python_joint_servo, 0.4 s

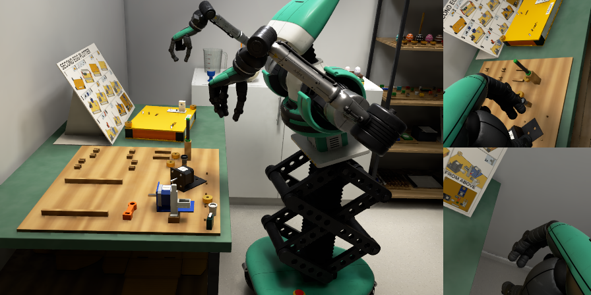R joints 137 86 -86 112 -102 96 -136, 480 -420 1054, 0 0 -100, 92 -39 0, 26, tips 15 26 124, 24 68 125, 7 67 125, -10 40 66, -22 39 59. L joints 150 89 -99 109 122 -90 -26, 420 330 1052, 0 1 -100, -56 83 0, 28, tips 14 -25 124, 23 -68 125, 7 -68 125, -10 -40 66, -21 -39 59. Torso joints 139. Base. Camera 627 1330 1378, -17 -91 -38, -98 17 3
right.servo_j([2.388, 1.500, -1.504, 1.957, -1.784, 1.681, -2.371])
right.gripper.move(0.026)
right.move_thumb(0.015, 0.026, 0.124)
right.move_index(0.024, 0.068, 0.125)
right.move_middle(0.007, 0.067, 0.125)
right.move_ring(-0.010, 0.040, 0.066)
right.move_little(-0.022, 0.039, 0.059)
left.servo_j([2.619, 1.551, -1.736, 1.909, 2.131, -1.568, -0.458])
left.gripper.move(0.028)
left.move_thumb(0.014, -0.025, 0.124)
left.move_index(0.023, -0.068, 0.125)
left.move_middle(0.007, -0.068, 0.125)
left.move_ring(-0.010, -0.040, 0.066)
left.move_little(-0.021, -0.039, 0.059)
torso.move(0.139)
base.move(0.000, 0.000, 0.000)

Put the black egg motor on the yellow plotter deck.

right.servo_j([2.389, 1.496, -1.503, 1.960, -1.784, 1.685, -2.365])
left.servo_j([2.618, 1.555, -1.737, 1.906, 2.132, -1.570, -0.464])
left.move_middle(0.006, -0.067, 0.125)
base.move(0.001, -0.076, 0.030)
